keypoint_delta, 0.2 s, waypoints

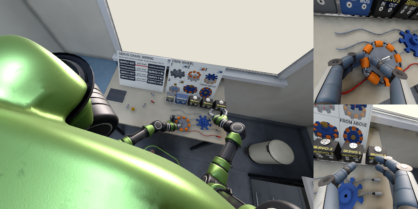R 439 798 344, 25 55 80, 96 -25 -13, 43, tips 0 -30 145, 12 29 147, -12 29 147. L 155 906 298, 46 71 54, 85 -18 -49, 17, tips 0 19 145, 12 -11 144, -12 -19 147. Base. Camera 939, 0 90 44, 100 0 0

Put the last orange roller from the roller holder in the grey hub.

R465550468501502499501506495t500500500i500500500m500500500 L495482497509496493497497505t500502500i500491502m500498499
